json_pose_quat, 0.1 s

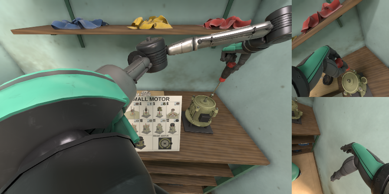R 258 -376 481, 0 0 -100, 99 14 0, 96, tips 15 -12 123, 21 106 124, 4 106 125, -13 107 122, -28 104 102. L 614 240 387, 23 7 -97, -55 -82 -18, 14, tips 14 -26 124, 15 -66 125, 7 -45 63, -10 -43 56, -22 -42 51. Base. Head 57 39. Camera 49 71 585, 42 65 -63, 84 -55 -1
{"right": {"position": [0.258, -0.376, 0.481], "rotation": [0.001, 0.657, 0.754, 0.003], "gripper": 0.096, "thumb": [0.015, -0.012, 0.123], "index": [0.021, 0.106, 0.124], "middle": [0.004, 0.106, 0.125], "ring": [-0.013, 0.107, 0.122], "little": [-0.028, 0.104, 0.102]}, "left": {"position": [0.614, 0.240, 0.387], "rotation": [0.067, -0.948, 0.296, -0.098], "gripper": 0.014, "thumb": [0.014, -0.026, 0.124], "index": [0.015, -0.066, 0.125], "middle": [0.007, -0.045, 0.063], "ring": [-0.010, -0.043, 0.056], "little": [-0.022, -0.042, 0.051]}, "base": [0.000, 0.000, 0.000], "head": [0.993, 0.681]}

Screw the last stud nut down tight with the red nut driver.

{"right": {"position": [0.259, -0.376, 0.481], "rotation": [0.001, 0.657, 0.754, 0.002]}, "left": {"position": [0.615, 0.242, 0.384], "rotation": [0.059, -0.920, 0.379, -0.085], "gripper": 0.000, "thumb": [0.018, -0.063, 0.108], "index": [0.022, -0.029, 0.107]}, "head": [0.992, 0.681]}
